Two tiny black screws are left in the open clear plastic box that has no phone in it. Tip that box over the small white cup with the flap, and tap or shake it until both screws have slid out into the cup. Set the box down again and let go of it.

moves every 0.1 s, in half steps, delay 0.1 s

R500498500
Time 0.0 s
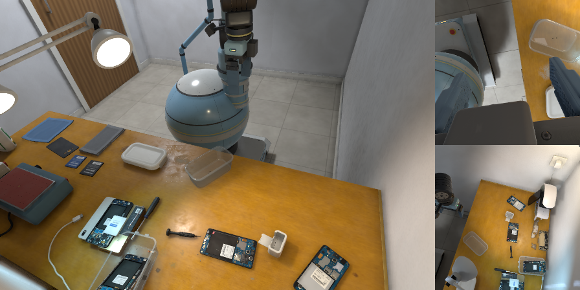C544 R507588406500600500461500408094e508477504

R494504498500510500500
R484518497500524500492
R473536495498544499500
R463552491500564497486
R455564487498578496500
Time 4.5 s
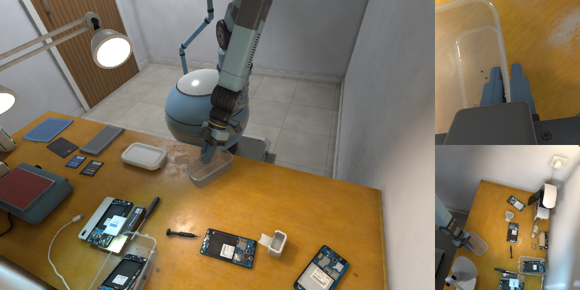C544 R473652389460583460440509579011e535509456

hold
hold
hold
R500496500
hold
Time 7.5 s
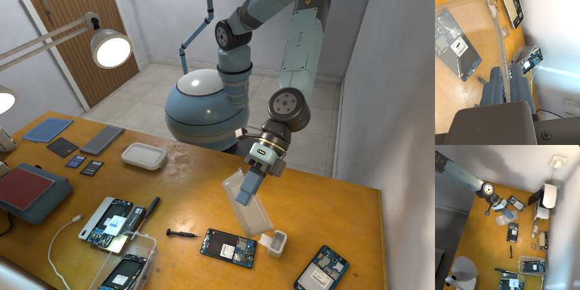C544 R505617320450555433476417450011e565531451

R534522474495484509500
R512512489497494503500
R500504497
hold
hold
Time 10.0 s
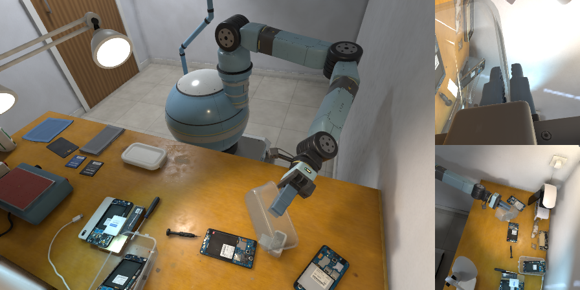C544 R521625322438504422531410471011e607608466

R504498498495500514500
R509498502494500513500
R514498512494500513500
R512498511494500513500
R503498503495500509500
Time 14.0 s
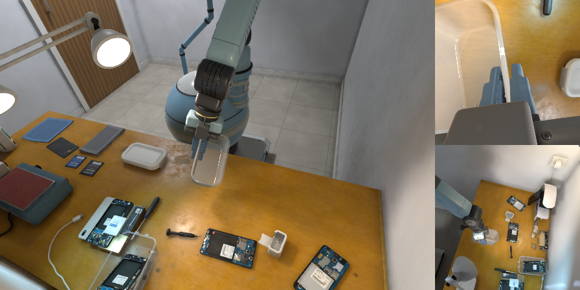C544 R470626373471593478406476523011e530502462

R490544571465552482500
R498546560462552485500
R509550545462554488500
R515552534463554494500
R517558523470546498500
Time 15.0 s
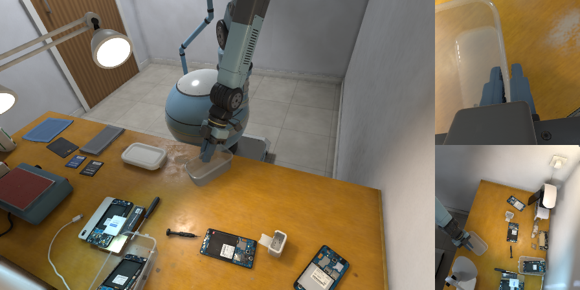C544 R473651390460583461440509580011e531507457

R500498500
hold
hold
R499498502498500499519
hold
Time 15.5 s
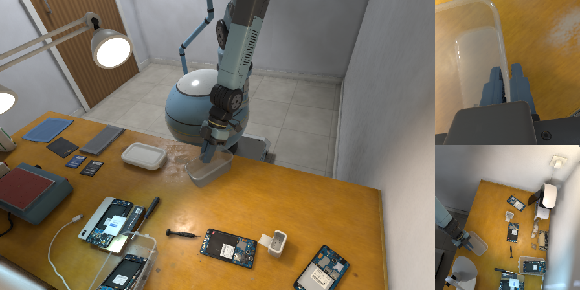C544 R473652390461583460440509579011e530507457

hold
hold
hold
hold
R500492500500500500512
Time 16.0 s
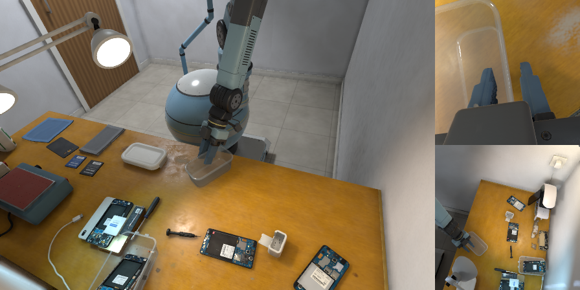C544 R473652390461583460440510579030e530507457

R502478501
R505460504503500497500
R509438511509498489500
R517424517514498481500
R521420524520498475500e517458560
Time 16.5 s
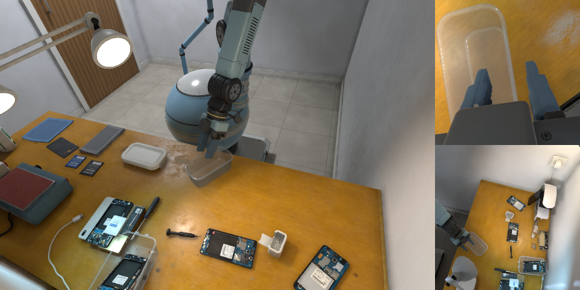C544 R475640392467588464440510579042e534500467

R524428527521496473500e510466552
R520444523514498481500e507474541
R512464516506500490500
R506484508
hold
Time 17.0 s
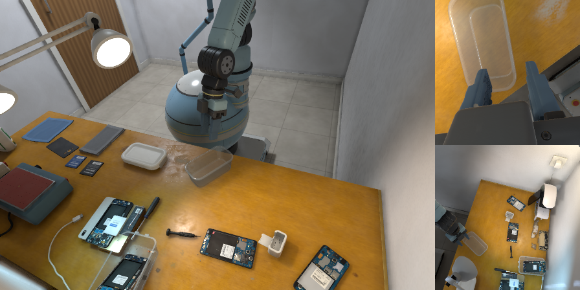C544 R479628397481594473440510580042e536493476

hold
hold
hold
hold
R500498500
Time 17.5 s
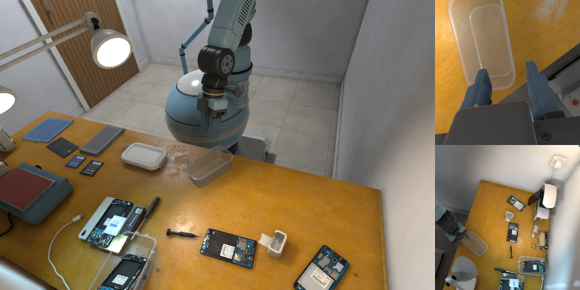C544 R479628397481595474440510580042e536493476

hold
hold
R500498500
hold
hold
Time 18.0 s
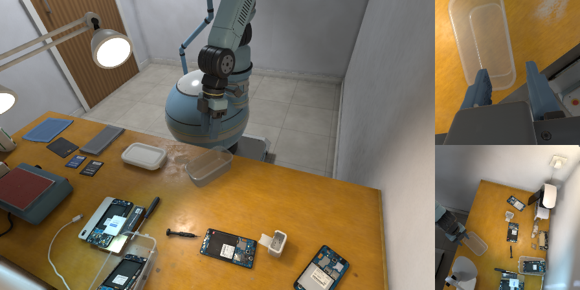C544 R479628397481595474440510580042e536493476

hold
hold
hold
hold
hold
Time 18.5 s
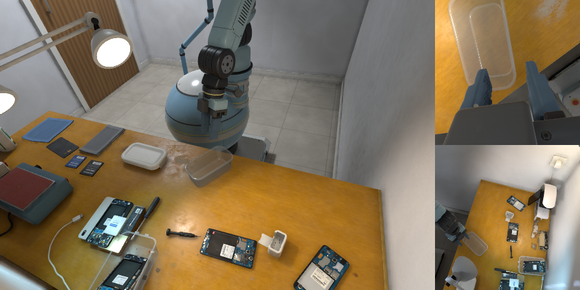C544 R479628397481595474440510580042e536493476

hold
hold
hold
hold
hold
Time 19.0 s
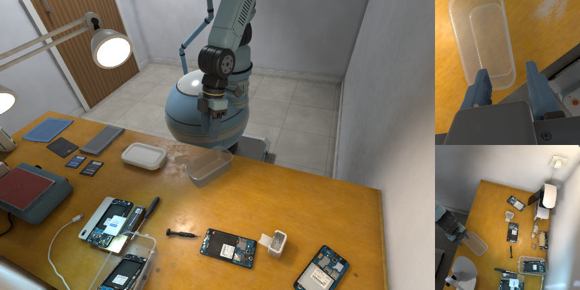C544 R479628397481595474440510580042e536493476

done
